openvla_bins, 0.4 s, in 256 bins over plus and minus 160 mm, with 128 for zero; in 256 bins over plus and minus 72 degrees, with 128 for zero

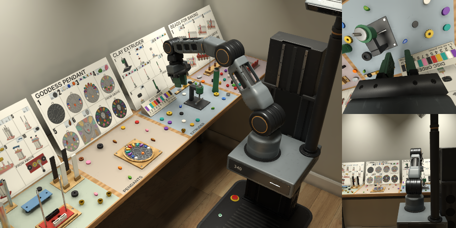R 48 -148 1980, 21 92 33, -74 37 -56, 28. Base. Camera 1879, 0 -83 -56

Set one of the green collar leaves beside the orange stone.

164 94 196 130 145 141 76 128 128 128
